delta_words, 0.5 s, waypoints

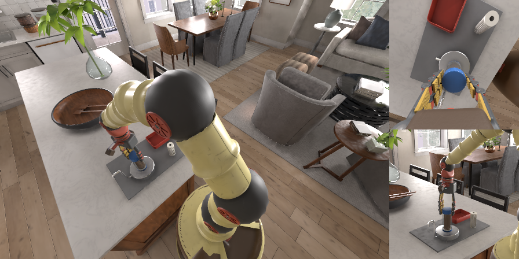R -303 672 373, 0 100 0, 94 0 -34, 56. Camera 837, 0 77 63, 100 0 0

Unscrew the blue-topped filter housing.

R left 1 away 1 ccw 64 close 9
